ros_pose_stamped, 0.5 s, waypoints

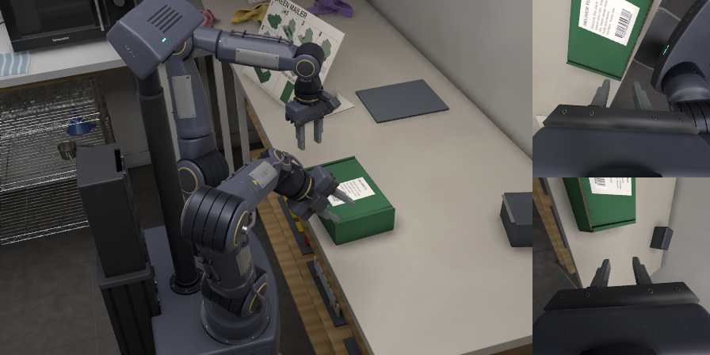R 334 -86 159, 71 4 -70, 70 4 71, 40. L 339 166 181, -2 -1 -100, -94 -33 2, 40. Base. Camera -43 -1146 1109, 16 78 -60, 97 -25 -7
right_pose: {position: {x: 0.3343, y: -0.0856, z: 0.1590}, orientation: {x: 0.632, y: 0.672, z: 0.281, w: 0.263}}
right_gripper: {position: 0.0402}
left_pose: {position: {x: 0.3387, y: 0.1660, z: 0.1806}, orientation: {x: 0.815, y: -0.579, z: -0.005, w: 0.008}}
left_gripper: {position: 0.0402}
base: {forward: 0.0000, left: 0.0000, turn_left: 0.000}

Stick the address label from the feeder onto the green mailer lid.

left_pose: {position: {x: 0.3296, y: 0.1951, z: 0.2026}, orientation: {x: 0.838, y: -0.546, z: 0.000, w: -0.002}}
base: {forward: -0.0002, left: 0.0003, turn_left: 0.000}
